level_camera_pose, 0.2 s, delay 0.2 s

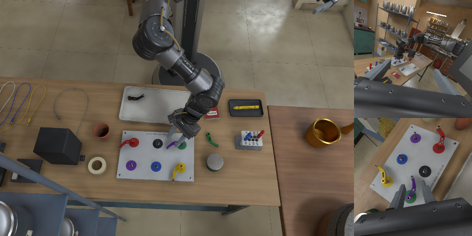R 25 918 354, -40 85 -34, -65 0 76, 38. L 483 595 774, -85 7 -52, -52 -13 84, 110. Camera 987, 4 90 44, 100 -4 0
R506730338460585466435500576038 L621649444415507448448487584110

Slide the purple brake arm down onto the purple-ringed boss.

R506731338460585466435500576027
